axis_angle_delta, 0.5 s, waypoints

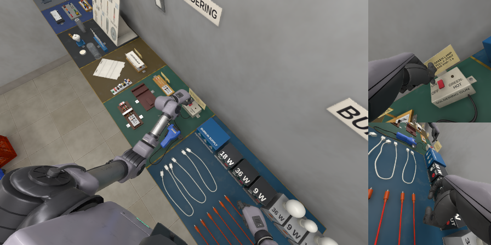R 220 -290 93, 4 3 -100, 77 63 5, 10, tips 15 29 109, 22 64 110, 5 44 74, -11 40 66, -27 38 59. L 601 244 99, 30 -7 -95, -92 25 -31, 0, tips 41 -76 97, 20 -47 123, 5 -40 64, -11 -37 58, -27 -36 54. Base. Camera 208 29 884, 31 19 -93, 52 -85 0

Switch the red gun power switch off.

right position: -0.1 0.0 -0.1; gripper: 1.0; thumb: 0.0 0.0 0.0; index: 0.0 0.0 0.0; middle: 0.0 0.0 -0.1; ring: 0.0 0.0 -0.1; little: 0.0 0.0 0.0
left position: -6.9 2.4 3.5; rotation: -0.30 -0.88 -0.36 12.7; thumb: 0.0 0.0 0.0; index: 0.0 0.0 0.0; middle: 0.0 0.0 0.0; ring: 0.0 0.0 0.0; little: -0.1 0.0 0.0
base: 0.0 0.0 0.0
